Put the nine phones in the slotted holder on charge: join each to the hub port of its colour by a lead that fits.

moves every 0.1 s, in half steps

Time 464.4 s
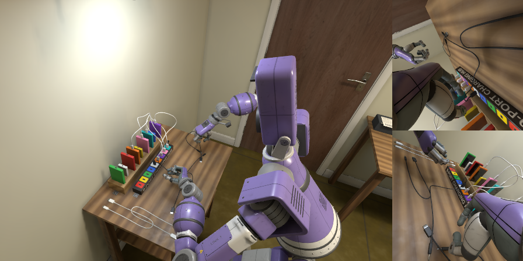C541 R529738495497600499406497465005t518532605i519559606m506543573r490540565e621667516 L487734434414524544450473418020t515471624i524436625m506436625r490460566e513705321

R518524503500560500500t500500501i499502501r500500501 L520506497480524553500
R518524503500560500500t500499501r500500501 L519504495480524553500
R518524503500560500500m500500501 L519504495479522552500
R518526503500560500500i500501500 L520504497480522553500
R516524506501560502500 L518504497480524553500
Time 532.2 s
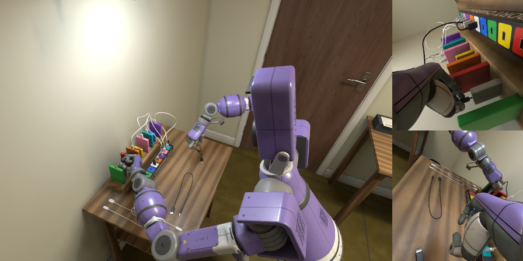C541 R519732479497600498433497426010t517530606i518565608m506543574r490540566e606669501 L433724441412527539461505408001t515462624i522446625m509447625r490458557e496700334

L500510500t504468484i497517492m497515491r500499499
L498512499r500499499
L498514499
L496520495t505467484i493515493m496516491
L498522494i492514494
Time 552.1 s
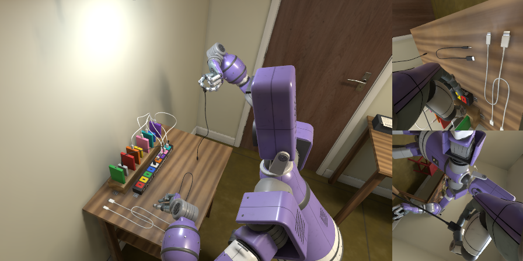C541 R519637469432531434569499428004t518533606i518559608m506545563r490543556e588659500 L481726388417547529448451430020t515471625i524436625m506436625r490460566e507684286

R483574447508500492500e519524503
R484574444507500490500e515520502
R486576442509502487500e517518501
R490574443511504487500e517514501
R493576440511506487500e519514501
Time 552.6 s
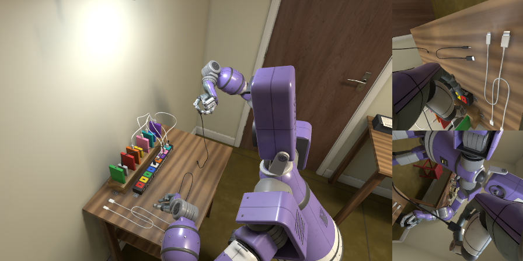C541 R516656454434543438568498426004t518533606i518559608m506545563r490543556e593664501 L481726388417547529448451430020t515471625i524436625m506436625r490460566e507684286

R499580436512510484500e519512501
R502582433514512482500e515510500
R504582432515514479500e513508501
R504582432514518477500
R501584435514520475500
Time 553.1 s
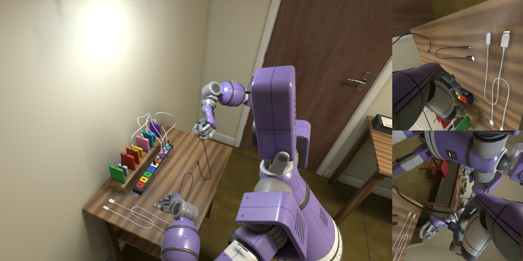C541 R516678437437561453557497418004t518533606i518559608m506545563r490543556e596667501 L481726388417547529448451430020t515471625i524436625m506436625r490460566e507684286

R494588435515524473500 L501500502
R486586442514530469500 L504504507498506509500
R478582450512536468500 L508506514497512518500
R470576461509542466500e457506493 L513510523497518528500
R465570470507544467500e450498491 L515512531496524537500
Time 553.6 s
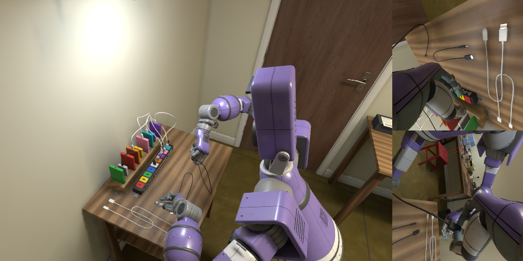C541 R512700425447582478529494405004t518533606i518559608m506545563r490543556e588670500 L482727392414535536450442436020t515471625i524436625m506436625r490460566e507687288

R461564478507544467500 L519514536495530543500
R455564481507544467500 L519514538494532545500
R448566485513542463500 L520514540495534549500
R440566492517538464500 L518516541493534550500
R434562502523528464500 L517516539493532548500
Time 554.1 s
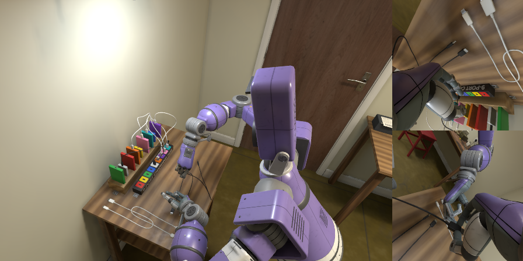C541 R500718422471596503493501400004t518533606i518559608m506545563r490543556e570671494 L487730403420503559462420453020t515471625i524436625m506436625r490460566e507695293

R429558512527518463500 L515514539495532547500
R426554519531510464500e397488436 L515514539495532547500e497514519
R425550523532506466500e400486426 L513514540495534547500
R437538520527502472500 L512512536494530545500
R452530515521500478500 L512512534495528541500
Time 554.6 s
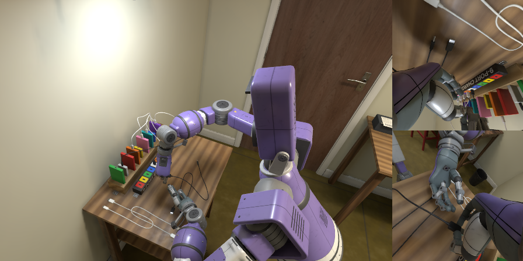C541 R484730428500596529491529405004t518533606i518559609m506545563r490543556e546670478 L492732414443478579487407465020t515471625i524436625m506436625r490460566e507700298

R476516509513500488500 L510508528495522533500
L506506521496518524500
L503504512497510513500
hold
L500500500
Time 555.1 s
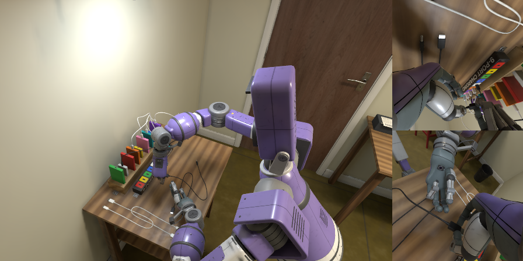C541 R482731429504594533492533406004t518533606i518559609m506545563r490543556e541670473 L493733418456472585497405468020t515471625i524436625m506436625r490460566e506701301

hold
hold
hold
hold
hold
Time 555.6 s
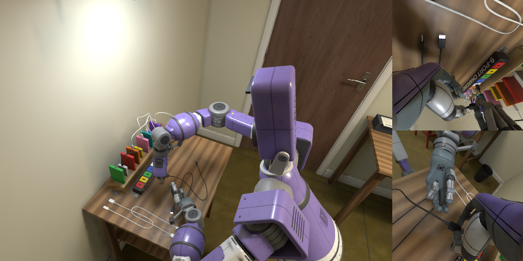C541 R482731429503594533492533406004t518533606i518559609m506545563r490543556e542670473 L493733418456472585497405468020t515471625i524436625m506436625r490460566e506701301

hold
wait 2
L487496514503500503500
L477494527505500505500
L472492535505500505500
L476492532503500503500
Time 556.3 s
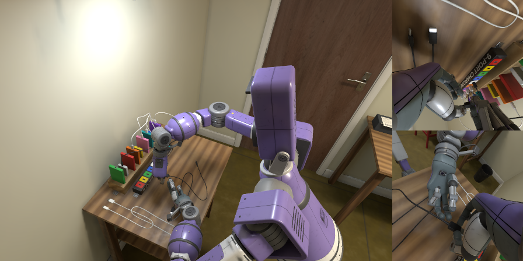C541 R482731429503594533492533406004t518533606i518559609m506545563r490543556e542670473 L490732422456469584499406465020t515471625i524436625m506436625r490460566e505703304

L477490529
L480490524t500496500i500503500m500503500
L487494514t500494500i500505500m500505500
L495498505t500494500i500505500m500505500
Lt500495500i500505500m500505500
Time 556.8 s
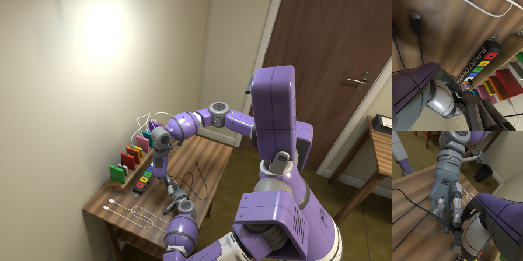C541 R482731429503594533492533406004t518533606i518559609m506545563r490543556e542670473 L486730427457468584500407464011t515466625i524440626m506440625r490460566e502702309

Lt500495500i500505500m500505500
Lt500495500i500506500m500505500
Lt500500499i500506500m500501500
Lt501492497i499504498m500504498
Lt503477491i497509495m499510494r500500498
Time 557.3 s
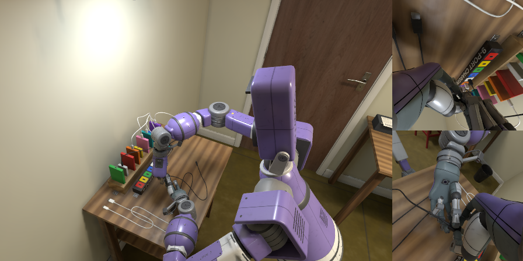C541 R482731429503594533492533406004t517533606i518559609m506545563r490543556e542670473 L486730427456468584500406465005t515464625i524445626m507444626r490460566e502702309

Lt504465483i496514492m499516491r500500497
Lt505464481i496517492m498517490
Lt505465482r500500497
Lr500500497
hold
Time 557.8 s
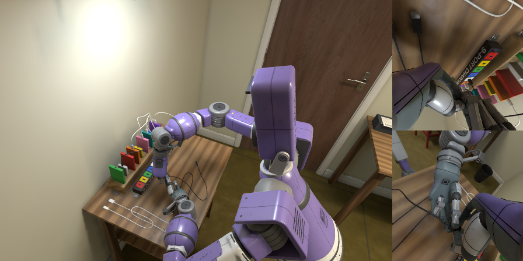C541 R482731429503594533492533406004t517533606i518559609m506545563r490543556e542670473 L486730427456468584500407464002t515462624i523445625m510445625r490459561e502702309

Lr500500497
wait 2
Lr500499498
L499500498
hold
Lm495518490r500499499
Rt501513493
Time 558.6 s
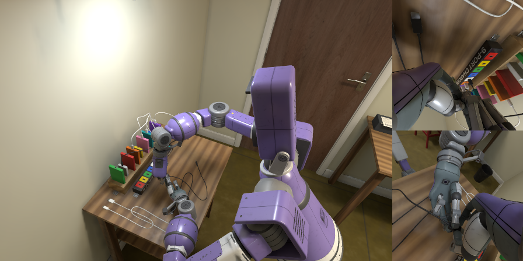C541 R482731429503594533492533406004t517533606i518560609m506545563r490543556e542670473 L486730427456468584500407464002t515462624i522445625m509445625r490458557e502702309

hold
Rt501507496i502492495
Rt500500499i500499500
Rt500499500i500501500
Rt499498500i499502500
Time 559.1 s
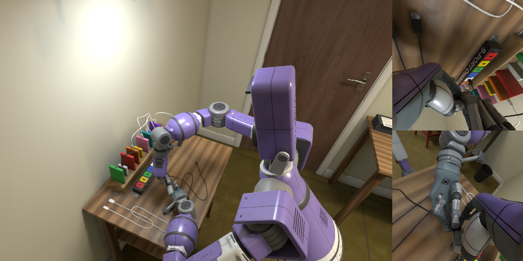C541 R482731429503594533492533406006t518532606i518561609m506545563r490543556e542670473 L486730427456468584500406465002t514461624i522445625m508445625r490458556e502702309

Rt500497501i500502500
Rt500497500i500503500
Rt500493501i499508499m500499504r500499504
Rt500495500i499506499m500498507r500498506
Rm500498507r500498508
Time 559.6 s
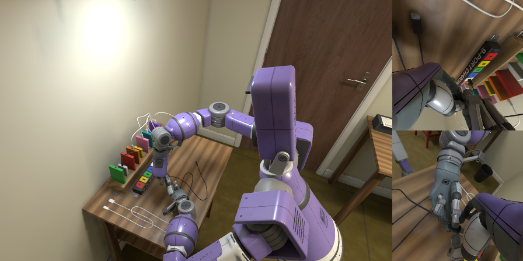C541 R482731429503594533492533406016t517525607i517568608m506543568r490541560e542670473 L486730427456468584500406465002t514461624i522445625m508445625r490458556e502702309

Rm500500506
Rm500501505r500500504
Rr500500502
hold
Rr500500501
R496494499
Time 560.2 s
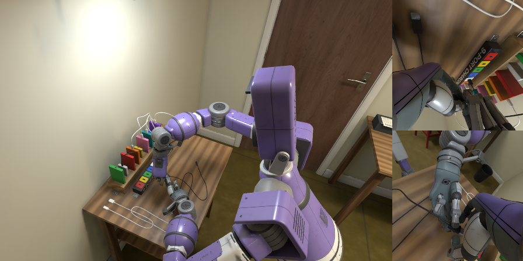C541 R482731429503594533492533406017t518525607i517569608m506544574r490540566e542670473 L486730427456468584500407465002t514461624i522445625m508445625r490458556e502702309

R489484497
R486472502
R490464517
R499460542498502501500 L499500502503498495500
R513458569494508502500 L496502509507494488500
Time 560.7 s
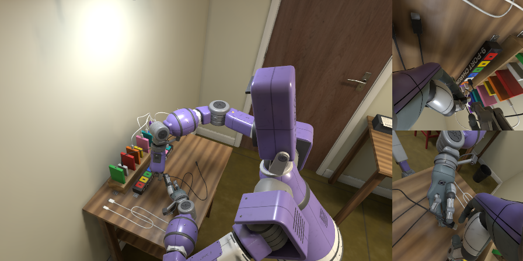C541 R480725432503595532491532406017t518525607i517569608m506544574r490540566e542667474 L485730427456468584499407464002t514461624i522445625m508445625r490458556e503702309

R535470588491518505500e567488568 L493502519514488475500
R559496593486528508500e599500586 L489502528519484464500i498516493r499499499
R577518589482536509500e622516586 L486502533523482456500
R586526592479540508500e639520579 L483502536526480451500
R586526590479540508500 L484502538527480449500
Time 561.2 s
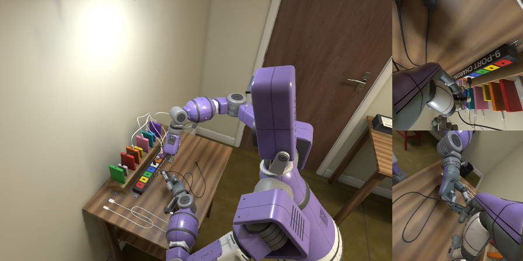C541 R494724454503598519466519408017t518525607i517569608m506544574r490540566e567668493 L481731433436472571478418447002t514461624i523445625m508445625r489457555e506709315

R586530590477540508500 L484502538527478447500
R583528589480538510500 L482500538527478447500
R580526584482534509500 L481500536525478449500
R570522572483530507500 L481498536527478449500
R555516555487526506500 L482498538527478449500t505465481i497518492m497517490
